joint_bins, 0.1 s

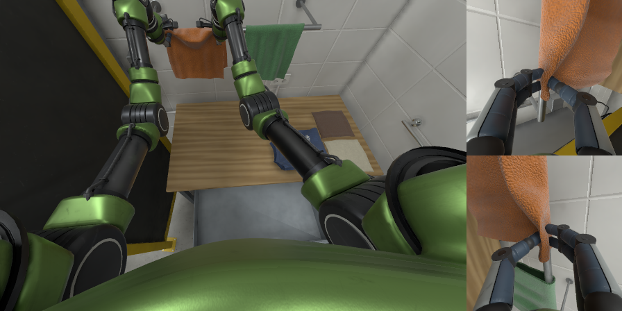R joints -14 66 65 0 -109 11, 872 -46 1417, 88 9 -46, 47 -3 88, 3, tips 0 -10 143, 12 10 145, -12 10 145. L joints -3 66 67 7 -110 -4, 882 152 1419, 87 -19 -46, -47 3 -88, 1, tips 0 10 144, 12 -8 146, -12 -8 146. Torso joints 763. Base. Head -8 62. Camera 102 -8 1749, 46 -6 -89, -14 -99 0

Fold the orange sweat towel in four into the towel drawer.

127 123 139 124 131 127 0 128 128 128 128 128 128 128 128 128 128 122 138 127 132 128 0 128 128 128 128 128 128 128 128 128 128 128 128 128 128 128
